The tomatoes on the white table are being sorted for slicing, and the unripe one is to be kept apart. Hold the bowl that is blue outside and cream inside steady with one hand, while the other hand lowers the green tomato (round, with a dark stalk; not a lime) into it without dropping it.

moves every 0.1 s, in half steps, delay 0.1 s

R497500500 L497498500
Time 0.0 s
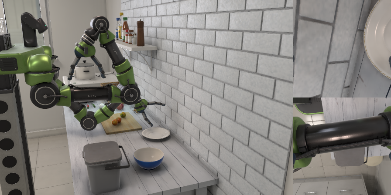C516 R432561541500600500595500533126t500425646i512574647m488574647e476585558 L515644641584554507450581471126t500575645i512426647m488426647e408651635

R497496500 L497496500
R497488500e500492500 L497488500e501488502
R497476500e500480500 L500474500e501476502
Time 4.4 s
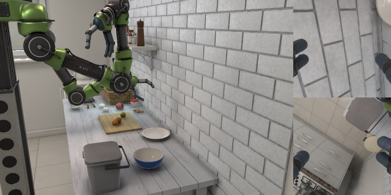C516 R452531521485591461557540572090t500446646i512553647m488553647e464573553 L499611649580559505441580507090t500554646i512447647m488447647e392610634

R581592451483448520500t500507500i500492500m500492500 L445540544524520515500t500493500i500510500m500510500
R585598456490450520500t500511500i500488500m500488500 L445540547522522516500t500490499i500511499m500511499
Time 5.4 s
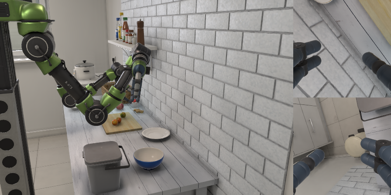C516 R492581505487586451485547587044t500469646i512529647m488529647e439604535 L476629671560580500432551553058t500538645i512463646m488463646e381615638

R567626502535480519500t500513497i500493498m500493498 L459528551515522526500i500499500m500499500
R560628507539482521500t500503500i500497500m500497500 L460526553515524526500
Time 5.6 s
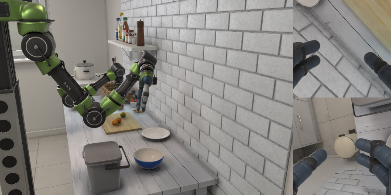C516 R497589505485589457478540589038t500471645i512526646m488526646e438605533 L473631674555584500432545558060t500539645i512462647m488462647e381615638

R557630512543486523500t500503501 L458528554515524529500
R546630518547490525500t500500501i500497501m500497501 L458528554515524529500
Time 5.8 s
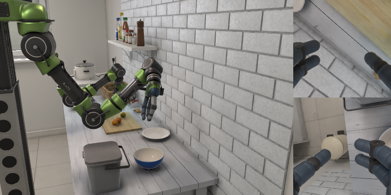C516 R502601506481592466471528591029t500478644i512524645m488524645e438605531 L469634679548588499433537565060t500540646i512462647m488462647e381614639

R537626522549494525500t500509498i500494499m500494499 L460528556515524529500
R528620527551498524500t500502500i500498500m500498500 L461528555513524528500
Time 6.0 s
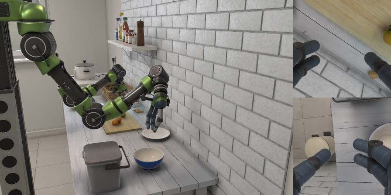C516 R507613508474594478466513593030t500476645i512523646m488523646e440604529 L465636684539592500436528571060t500540646i512462646m488462646e381614640

R520612530551500524500t500507498i500495499m500495499 L463528553513522528500
R513598530547502522500t500497502i500501501m500501501 L465526549512520526500
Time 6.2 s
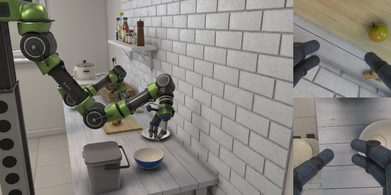C516 R510624511465593492464495593021t500481644i512520646m488520646e442603527 L462639689531595501439519577061t500540646i512462646m488462646e381614641

R508584527542502519500t500497501 L470524543510518523500
R504568522535502516500 L474522535507516520500
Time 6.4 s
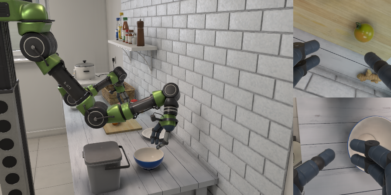C516 R511634514458590505466478591019t500482644i512518646m488518646e444601525 L458642693523597502443511582061t500540646i512462646m488462646e382614642

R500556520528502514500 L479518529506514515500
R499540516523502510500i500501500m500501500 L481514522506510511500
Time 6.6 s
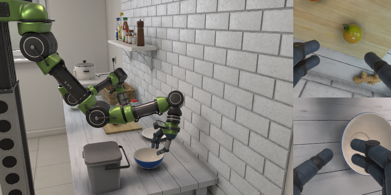C516 R511641516452586516468466588024t500479645i512520647m488520647e446600523 L456644697517599503447506585061t500540646i512462646m488462646e382614643

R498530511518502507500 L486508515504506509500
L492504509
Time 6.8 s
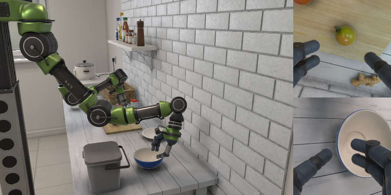C516 R511645518449583522470458586025t500478645i512520647m488520647e448598522 L454645699513599505450502587061t500540646i512462646m488462646e382614643

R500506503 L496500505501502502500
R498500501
